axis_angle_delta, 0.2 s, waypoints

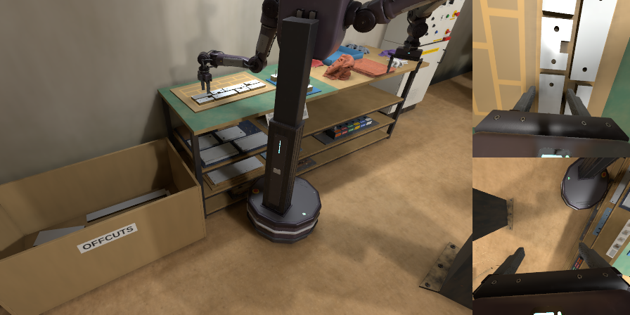R 301 -412 1138, 0 0 -100, 0 100 0, 110. L -20 644 900, 0 0 -100, -38 -93 0, 63. Base. Camera -1300 -498 1635, 65 46 -61, 57 -82 0

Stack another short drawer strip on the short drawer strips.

right position: 0.0 0.0 0.0
left position: 0.0 0.1 -2.5
base: 0.1 0.0 0.0
